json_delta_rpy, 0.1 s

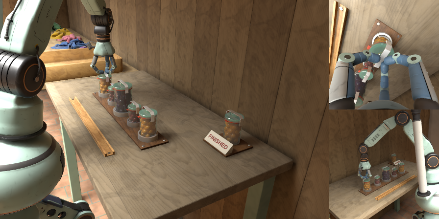R 328 347 114, 1 1 -100, 100 1 1, 7, tips 0 -18 131, 6 5 132, -7 5 132. Base. Camera -39 -840 491, 45 79 -42, 87 -49 2

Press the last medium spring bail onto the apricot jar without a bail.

{"arm": {"position": {"x": 0.0, "y": 0.1, "z": -1.6}, "grip": 0.00}}
